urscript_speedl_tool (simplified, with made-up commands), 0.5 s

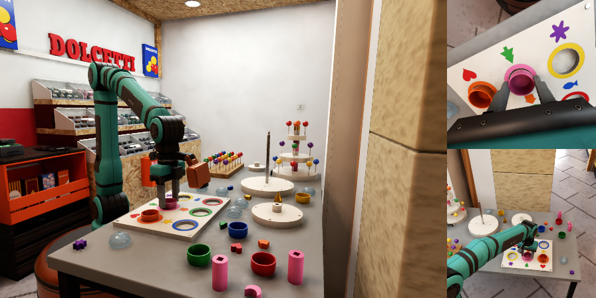R -169 286 782, 0 100 0, 51 0 86, 50. Camera 1101, 0 15 99, 100 -1 0

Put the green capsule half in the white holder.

speedl(in_tool([-0.002, 0.000, -0.016, 0.00, 0.00, 0.00]), a=5)
rq_move(107)
